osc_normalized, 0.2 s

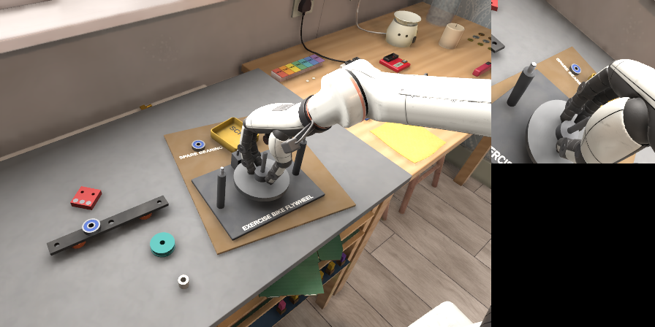R 565 141 74, -1 1 -100, 98 22 0, 22, tips 22 43 176, 34 87 178, 8 87 178, -14 58 86, -30 57 77. Base. Camera 125 488 641, 59 -40 -70, -50 -86 7

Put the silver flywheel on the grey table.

[-0.002, -0.001, 0.166, 0.000, 0.000, 0.000, 0.89, 0.000, 0.000, 0.000, 0.000, 0.000, 0.000, 0.001, -0.006, -0.002, -0.003, 0.002, -0.012, -0.003, 0.003, -0.009, 0.000, 0.000, 0.000]
